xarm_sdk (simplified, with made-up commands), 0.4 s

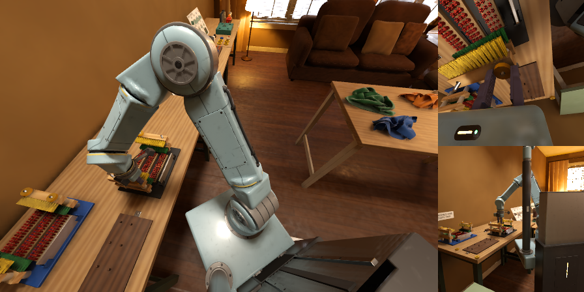R 337 312 941, 0 1 -100, -77 -63 0, 27. Camera 4 150 1464, 52 -28 -81, -47 -88 0
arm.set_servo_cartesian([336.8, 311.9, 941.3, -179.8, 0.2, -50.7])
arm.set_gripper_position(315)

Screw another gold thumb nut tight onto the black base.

arm.set_servo_cartesian([334.4, 323.3, 941.2, -180.0, -0.1, -101.9])
arm.set_gripper_position(10)
